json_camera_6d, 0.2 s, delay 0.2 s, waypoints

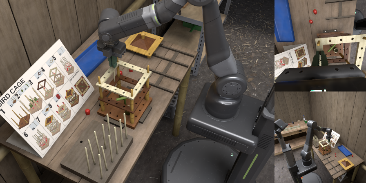R -104 -119 1312, 0 65 76, 89 34 -30, 6. Base. Camera 1081, 0 -67 -75
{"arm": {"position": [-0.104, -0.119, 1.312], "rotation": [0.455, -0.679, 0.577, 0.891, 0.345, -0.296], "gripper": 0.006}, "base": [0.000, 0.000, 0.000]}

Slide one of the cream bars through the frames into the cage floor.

{"arm": {"position": [-0.105, -0.114, 1.318], "rotation": [0.455, -0.679, 0.577, 0.891, 0.345, -0.297], "gripper": 0.024}, "base": [0.000, 0.000, -0.001]}
